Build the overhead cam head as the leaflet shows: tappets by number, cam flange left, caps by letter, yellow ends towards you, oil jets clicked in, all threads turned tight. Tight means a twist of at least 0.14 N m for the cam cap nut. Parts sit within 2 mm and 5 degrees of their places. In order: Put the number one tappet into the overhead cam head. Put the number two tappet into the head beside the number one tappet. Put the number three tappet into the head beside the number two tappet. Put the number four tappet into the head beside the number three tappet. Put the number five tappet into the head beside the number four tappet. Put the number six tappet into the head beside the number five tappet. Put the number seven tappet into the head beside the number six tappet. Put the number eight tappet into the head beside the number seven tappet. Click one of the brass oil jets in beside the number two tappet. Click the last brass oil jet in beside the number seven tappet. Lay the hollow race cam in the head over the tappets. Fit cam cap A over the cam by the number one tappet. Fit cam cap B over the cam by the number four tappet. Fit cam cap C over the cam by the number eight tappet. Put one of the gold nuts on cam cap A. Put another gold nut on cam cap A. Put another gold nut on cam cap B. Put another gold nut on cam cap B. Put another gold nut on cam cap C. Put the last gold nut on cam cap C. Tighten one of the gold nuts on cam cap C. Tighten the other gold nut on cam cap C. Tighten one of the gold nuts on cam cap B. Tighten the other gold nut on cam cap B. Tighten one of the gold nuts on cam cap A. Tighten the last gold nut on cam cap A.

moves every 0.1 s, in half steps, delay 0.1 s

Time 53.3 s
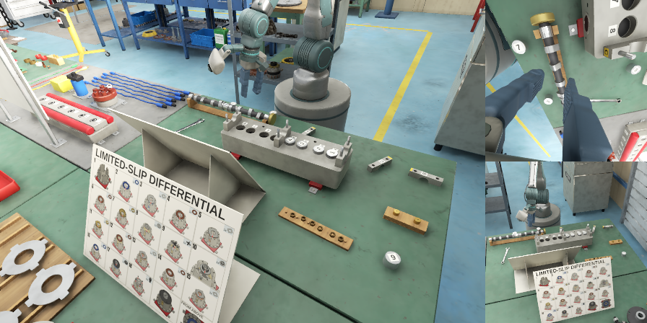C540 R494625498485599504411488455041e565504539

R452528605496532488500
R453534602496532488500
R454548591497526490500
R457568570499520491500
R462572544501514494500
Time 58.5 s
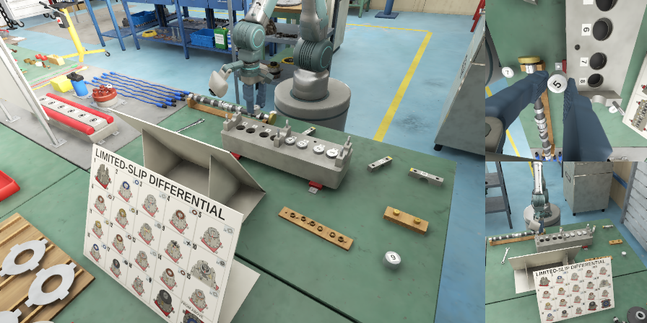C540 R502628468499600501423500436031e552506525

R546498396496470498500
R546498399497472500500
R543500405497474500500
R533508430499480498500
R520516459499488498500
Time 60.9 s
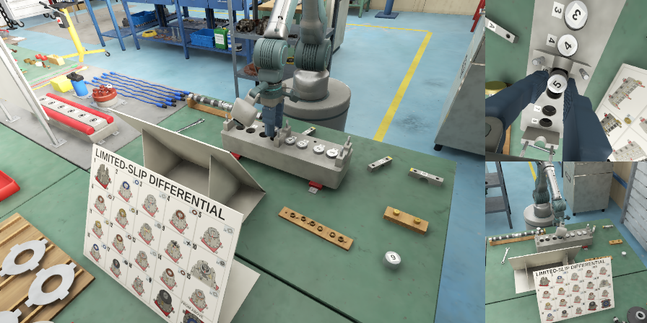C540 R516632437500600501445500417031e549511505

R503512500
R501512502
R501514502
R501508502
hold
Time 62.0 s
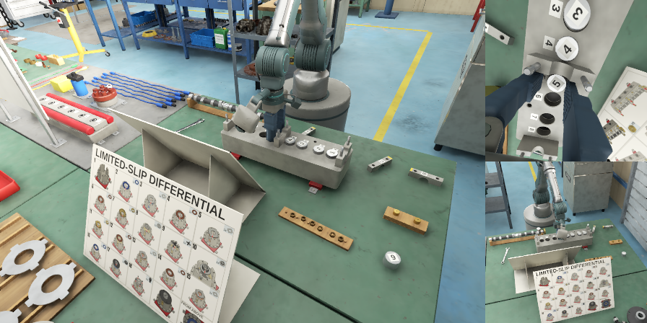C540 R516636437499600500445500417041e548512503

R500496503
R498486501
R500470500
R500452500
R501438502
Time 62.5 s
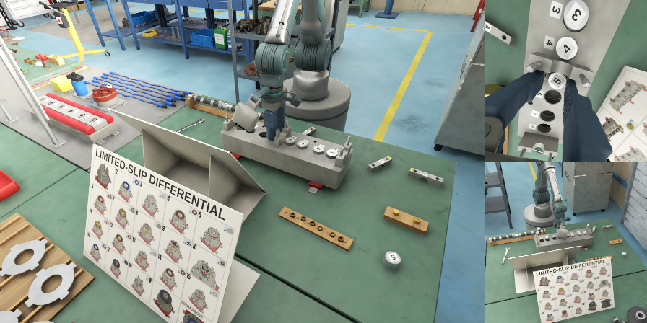C540 R516633436500600500445500417038e549512505

R501428502
R501426502
R501440502
R498460501
R498480501
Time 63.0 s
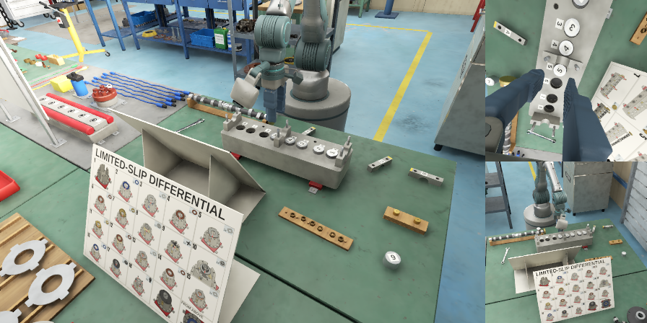C540 R516616437499600500445500417038e553508513

hold
R501498502
hold
hold
B500506500
B500516500
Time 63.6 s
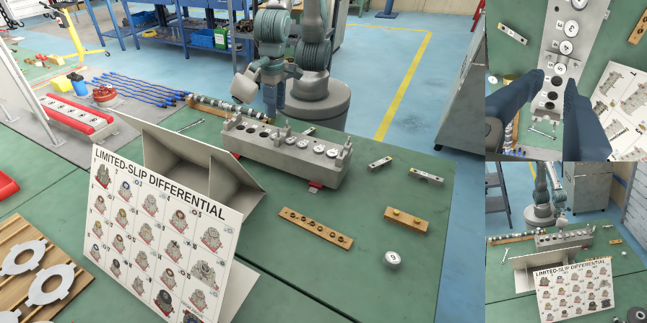C540 R516613436500600500445500417038e553508513

B500528500
B500538500
B499547499
B499555499
B499561500
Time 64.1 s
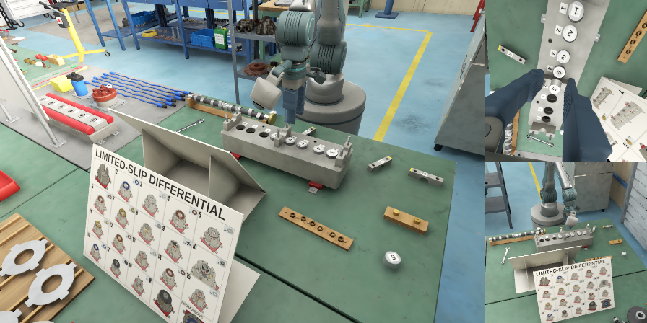C540 R534613424500600500445500417038e572508501

B500565500
B500566499
B499565499
B499563500
B500559500
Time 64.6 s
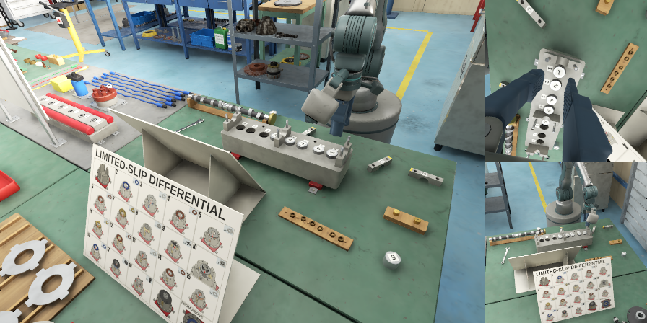C540 R561614407500600500445500417038e596508485

B500552500
B500543500
B500533500
B499523500
B499511500
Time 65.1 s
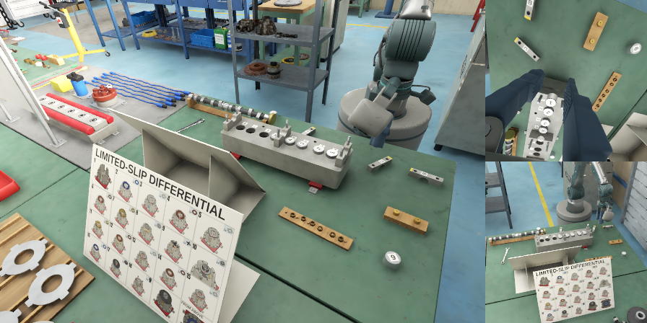C540 R581614393499600501445500417038e617508471

hold
hold
hold
hold
hold
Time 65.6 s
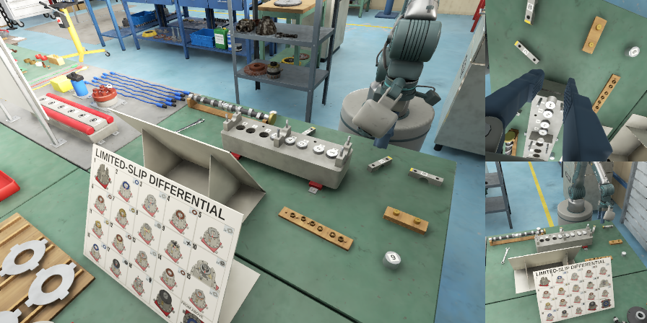C540 R582614393500600500445500417038e620508470

hold
R499492488
R497488472
R495506445
R490526421500500500503
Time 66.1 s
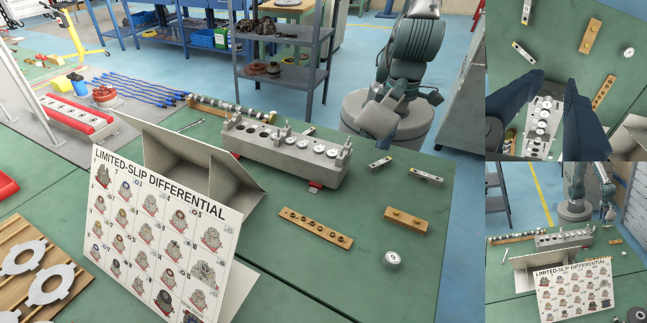C540 R581612388500600500445500417038e619509468

R490538407
R490538407
R491536408497500500500
R490536407
R489536405
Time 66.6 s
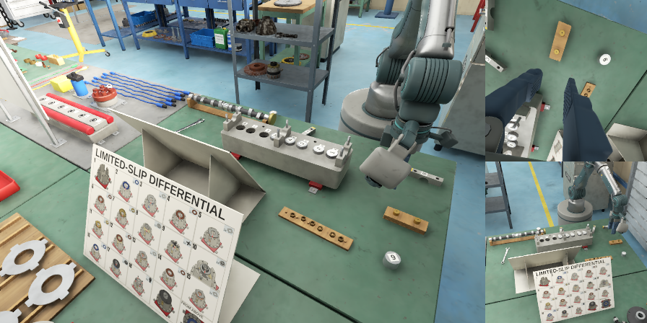C540 R578623363500600501445501417041e612520446

R489538405
R490540407
R489546412
R492560430
R495570447
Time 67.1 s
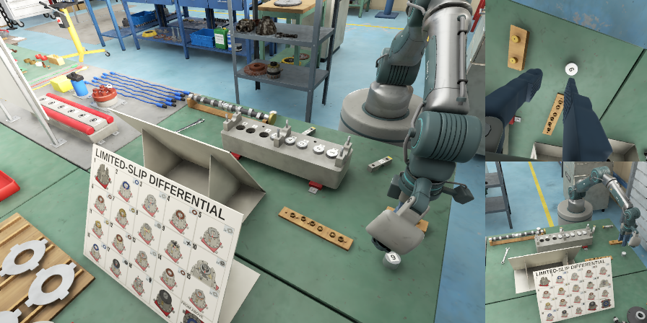C540 R575635338500600501445501417041e606539424

R497562472
R499546491
R498522501
hold
hold
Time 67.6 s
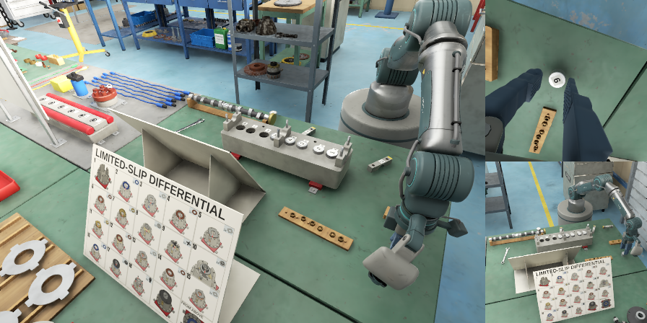C540 R575648332500600500445500417041e604549416

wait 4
R502496503
hold
R500496503
hold
hold
hold
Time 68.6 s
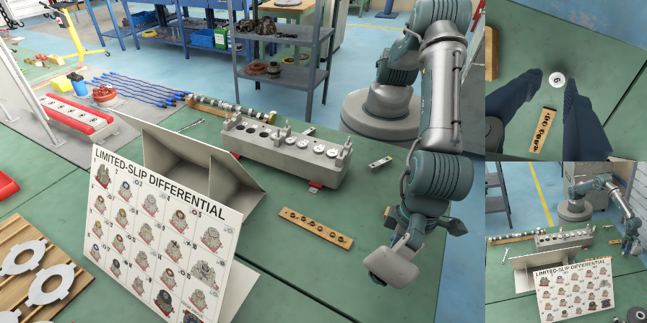C540 R575648332500600500445500417041e604549416

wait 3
R500512503
R500526503
R501530504499498498500
R501524504
R501512504500500500500
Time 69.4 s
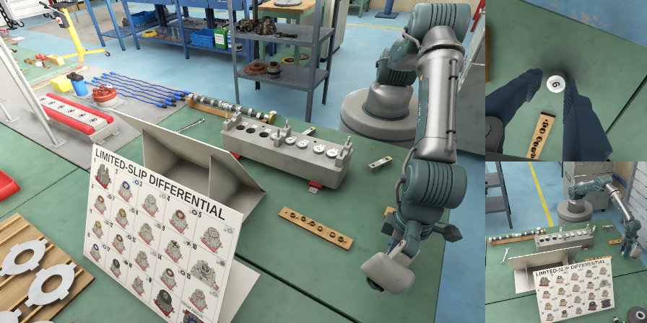C540 R575653332501600500445500416041e604551415

hold
hold
hold
R500496503500500500483
hold
hold
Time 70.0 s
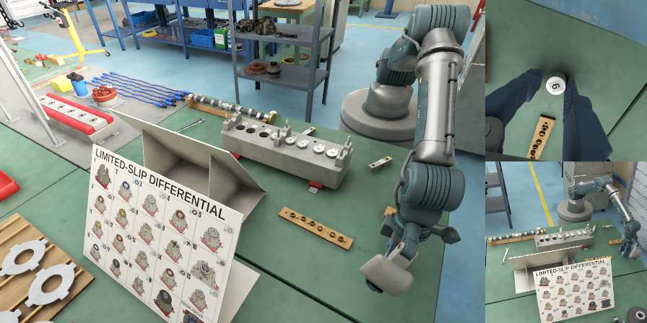C540 R575654333500600500445500416037e604552415

hold
hold
hold
R500486503498500501492
R500464503
R500434503
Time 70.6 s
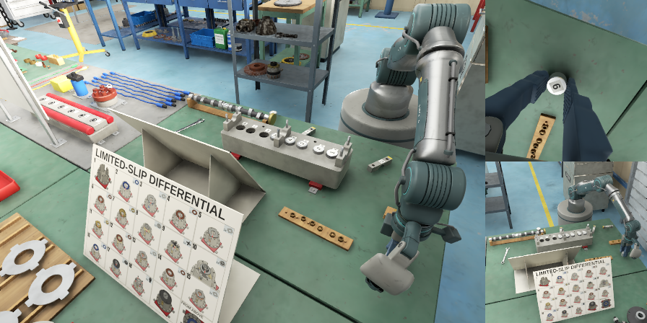C540 R575653333500600500445500416031e604551415

R497408507
R492394516
R484394526
R474404543502500499500
R461420562
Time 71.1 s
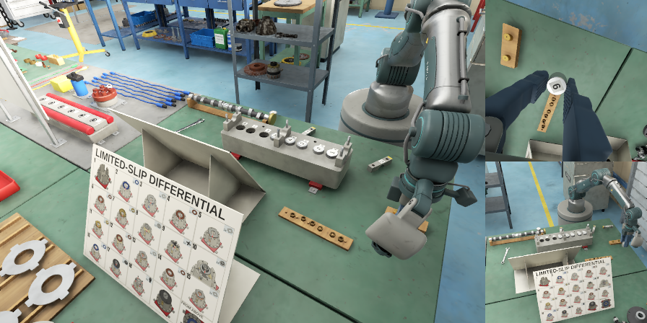C540 R573628336500600499445499416031e605541422

R452440578
R448460589
R444476594
R442488595
R442492595
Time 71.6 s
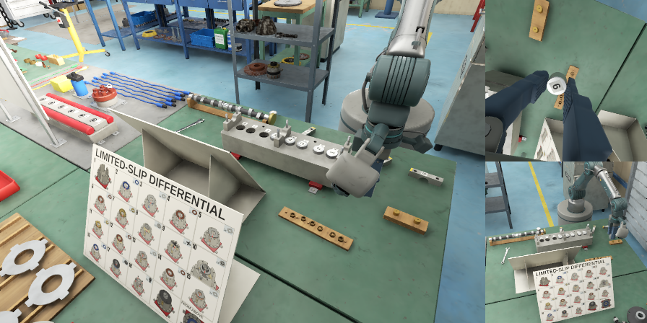C540 R559616358500600499445500416031e603528438

R442494595
R442492595
R442492595
R442494595
R444494597
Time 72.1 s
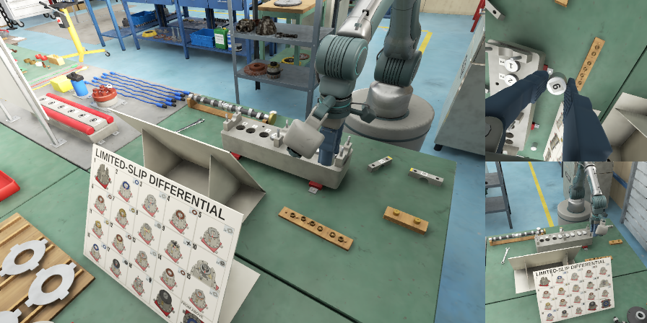C540 R543615384501600499445500416031e599520453

R442494595
R442492595
R444494594
R444492594
R444494594
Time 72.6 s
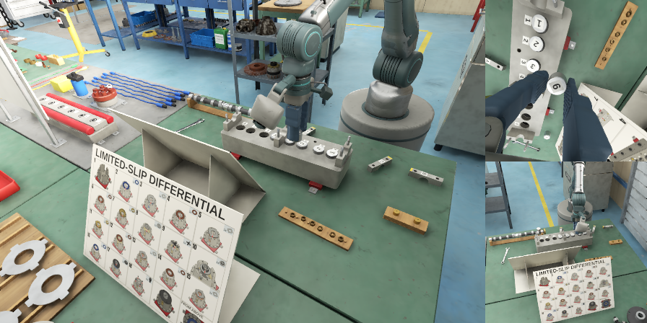C540 R527614410501600499445500416031e596516465

R444494594
R444500594
R446508593
R453530582
R465560562
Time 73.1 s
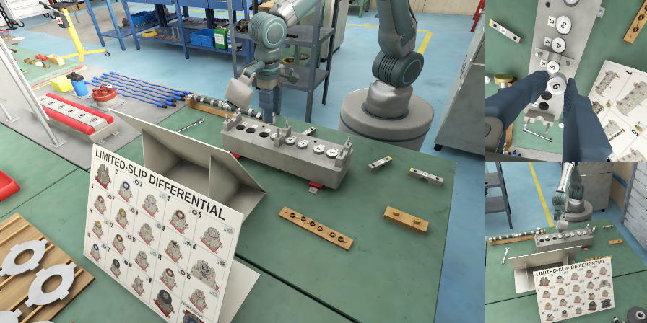C540 R511616435501600499445500416031e591516474

R481570538
R493560517
R501536504
R503514500
hold
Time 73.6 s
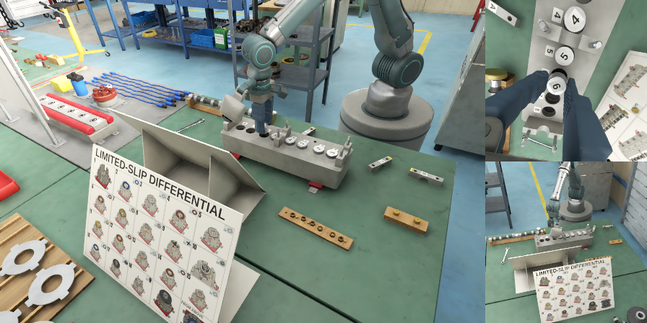C540 R507631442500600500445500416031e583519475

hold
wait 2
R504498499
R505498497
hold
R503496500
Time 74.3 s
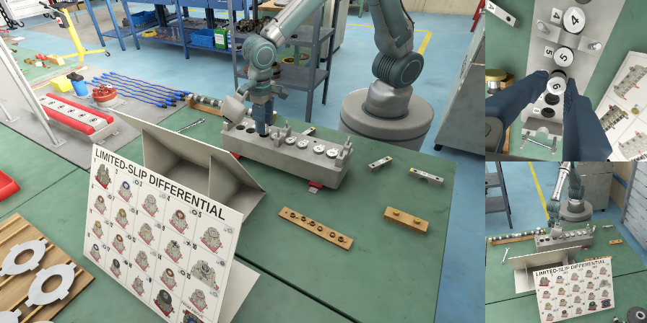C540 R507631442500600500445500416031e583519475

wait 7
R504504499
R506510501
R506512501
R503510500
R503512500
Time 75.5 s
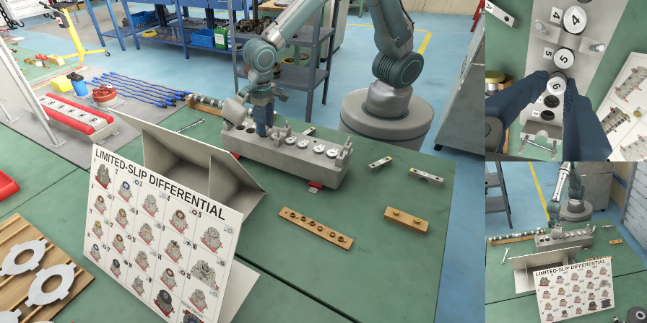C540 R508633442500600500445500416031e582520474

R503512500
R503506500
R503500500
hold
hold
R503498500500500500510
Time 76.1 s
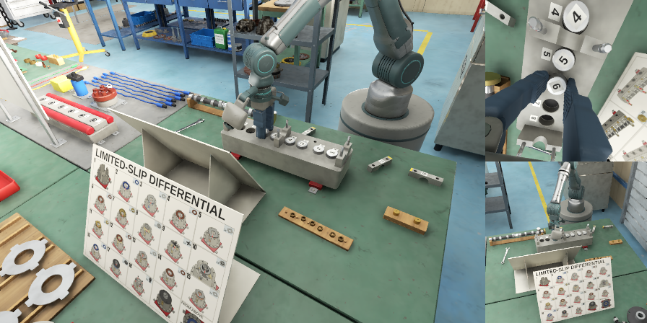C540 R508636442500600500445500416031e581521474

R503498500500500500506
R503496500
hold
R503488500
R502474499
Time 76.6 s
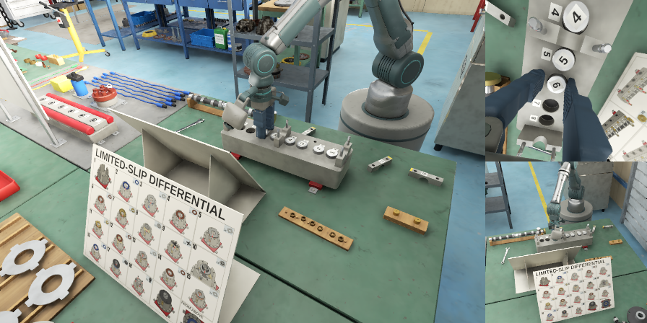C540 R508636442500600500445500416037e581521474

R506468518
R512476551
R517488583500500500503
R521496598
R524502603500500500504
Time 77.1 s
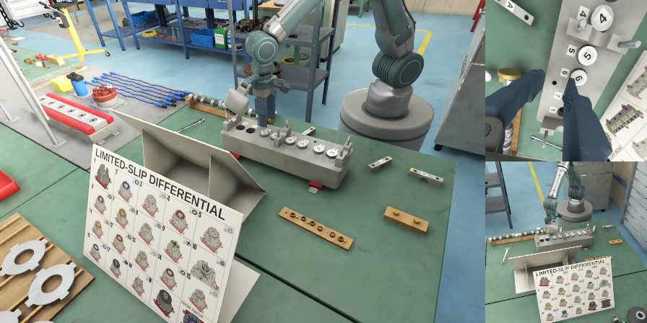C540 R510631454500600500445500416037e586517479

R524504603
R523502604
R523502604
R524506603
R524512603
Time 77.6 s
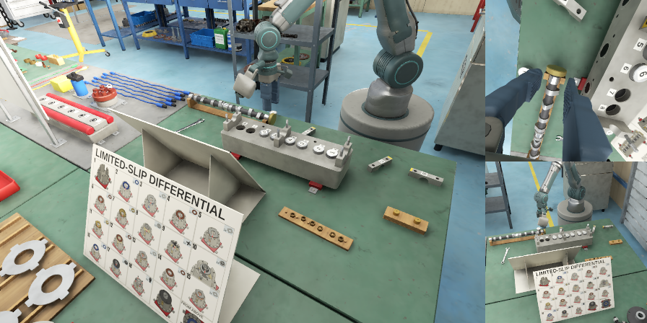C540 R516632482500600499445499416041e592513491

R522528593
R518554573
R511564546
R506556523
R506536508
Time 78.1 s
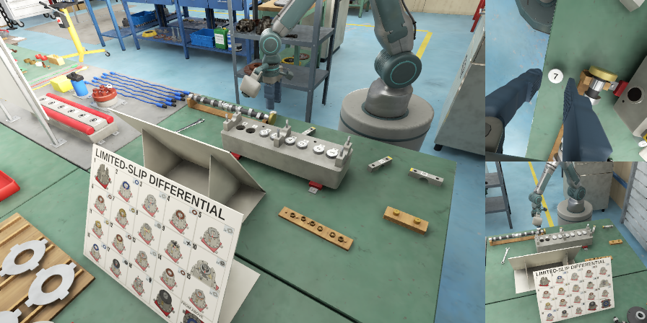C540 R520645501501600499445499416041e589514498

R504514502
hold
hold
hold
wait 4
R503512500
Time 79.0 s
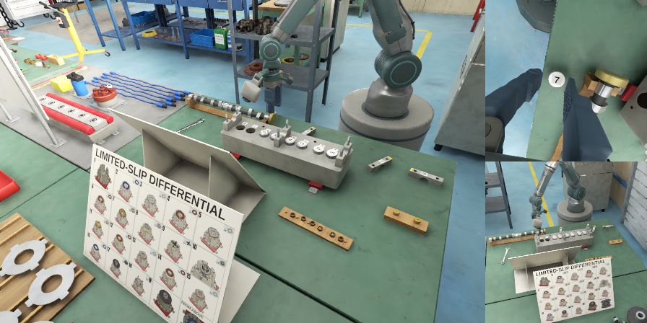C540 R520648502500600500445500416041e586515499

R501526502
R501530502
R504524502501500502500
R506512501
hold
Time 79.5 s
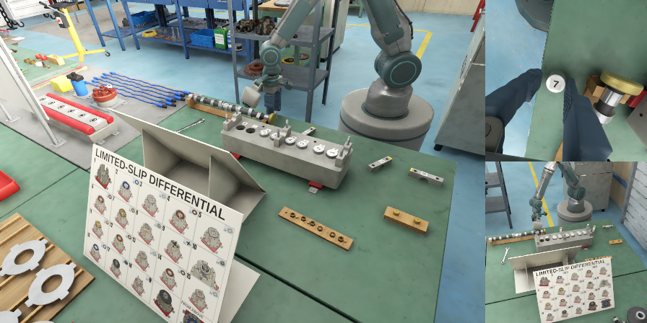C540 R520654502500600500445500416041e582518499

hold
R503498500500500500483
hold
hold
hold
hold
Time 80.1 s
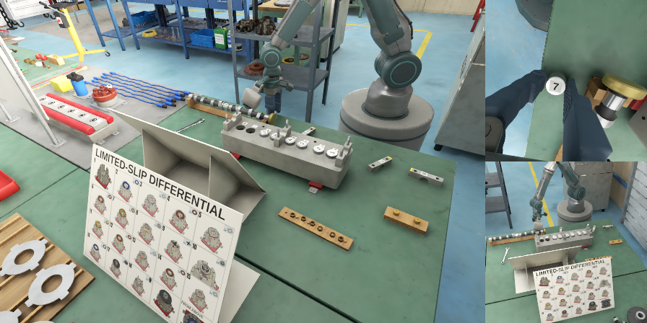C540 R520655502500600500445500416032e581518499

hold
R501494502500500500492
R501476502
R502454499
R500428493
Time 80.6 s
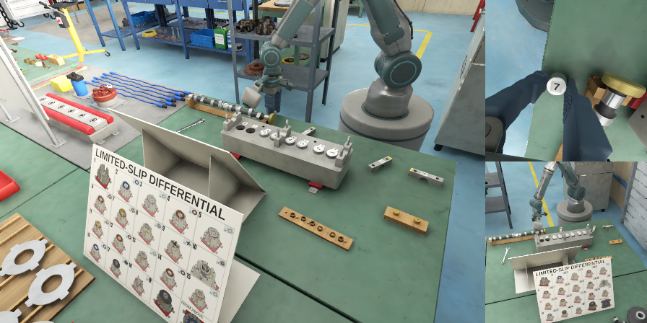C540 R520653502500600500445500416031e583517499

R496410483
R483412463
R474426440
R466450421
R462470412
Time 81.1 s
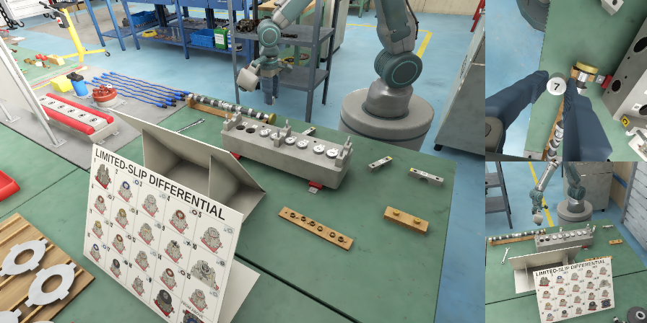C540 R517633494500600501445501416031e593512495

R460486409
R460494406
R462496405
R460496406
R461494407
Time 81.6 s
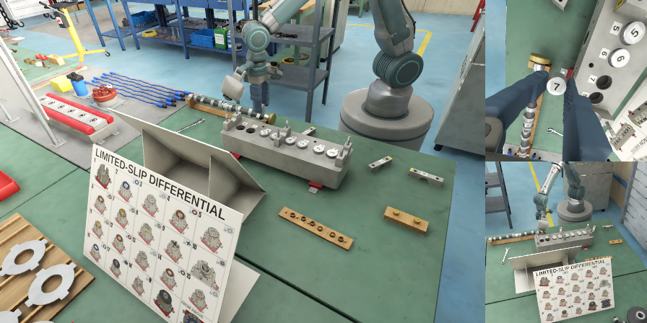C540 R505629469501600501445501416031e585516486

R463498413
R473506438
R486514463
R497508485
R500500497
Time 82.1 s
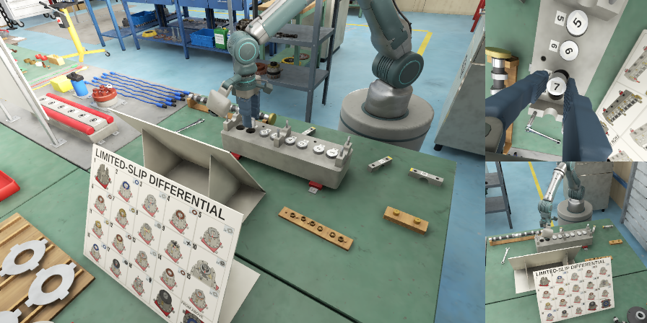C540 R497630449501600501445501416031e577523477

hold
hold
hold
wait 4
R503506500
R506512501
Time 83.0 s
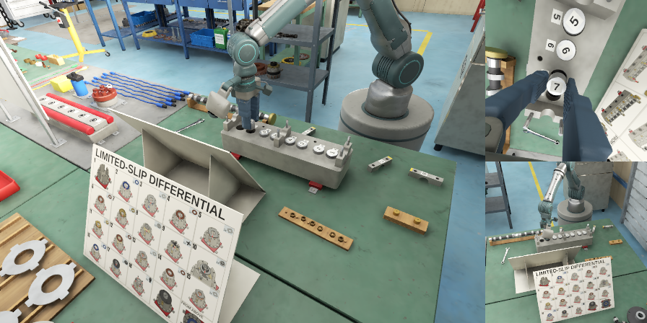C540 R496631449500600500445500416031e576523477

R506514501
R503510500
R503512500
R503512500
R503508500
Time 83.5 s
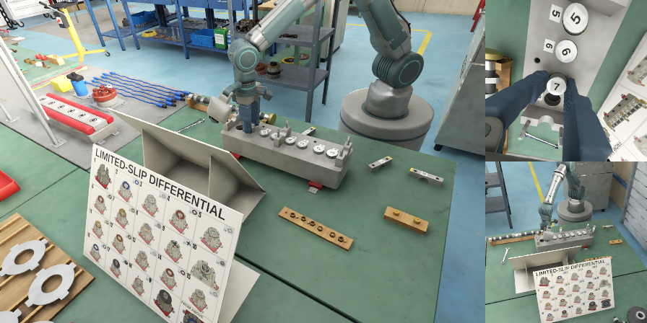C540 R497636449500600500445500416031e575524476

hold
hold
R503498500500500500510
R503498500500500500507
hold
hold
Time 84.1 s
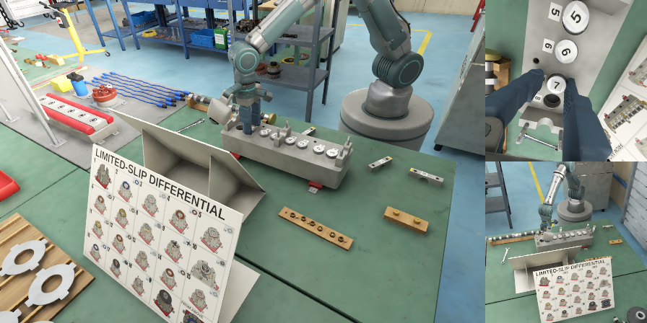C540 R497636449500600500445500416038e575525476

R503494500
R503482500
R500466500
R494442499498498501500
R486426500500492503500
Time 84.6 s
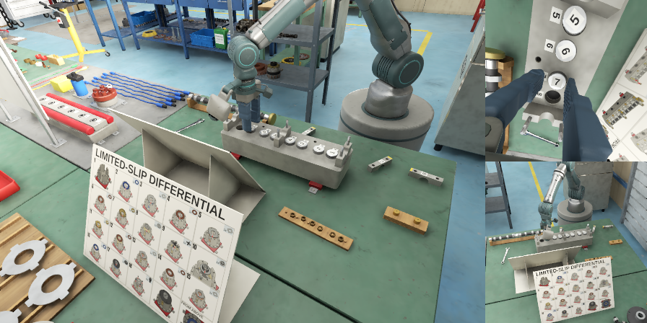C540 R496631449500600500446500416038e576524476

R460432502500478503500
R432454501501464504503
R414478503499454506500
R407490504500450507504
R407498507500452507500
